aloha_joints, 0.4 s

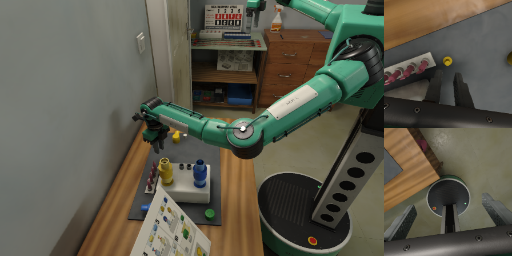R joints 104 29 -75 106 -72 107 -99, 495 -80 475, 0 0 -100, 0 -100 0, 110. L joints 54 48 -51 64 65 -88 2, 675 500 97, 0 -1 -100, -11 -99 1, 20. Torso joints 725. Base. Camera 197 1049 764, 39 -68 -62, -88 -48 -2
[0.935, 0.834, -0.897, 1.115, 1.133, -1.536, 0.032, 0.18, 1.807, 0.507, -1.314, 1.856, -1.258, 1.860, -1.719, 1.00, 0.725, 0.000, 0.000, 0.000]

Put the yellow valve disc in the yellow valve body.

[0.895, 0.802, -0.905, 1.058, 1.104, -1.465, 0.012, 0.18, 1.807, 0.507, -1.314, 1.856, -1.258, 1.860, -1.719, 1.00, 0.725, 0.000, 0.000, 0.000]
